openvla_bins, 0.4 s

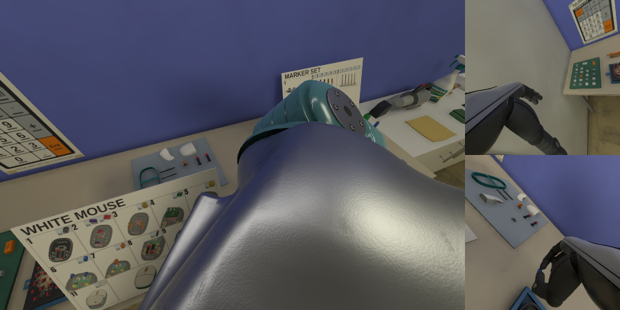R 67 76 689, -2 63 77, -51 -67 54, 2, tips 18 34 106, 19 57 108, 7 44 63. L -502 427 -68, 0 63 78, 93 28 -23, 96, tips 15 12 123, 21 -106 124, 4 -106 125. Base. Head -69 51. Camera 1455, 0 -63 -78

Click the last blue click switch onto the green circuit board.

184 148 128 126 149 155 1 128 128 128 128 128 128 128 128 128 128 128 128 128 128 128 255 128 128 128 128 128 128 128 128 128 128 128 128 128 128
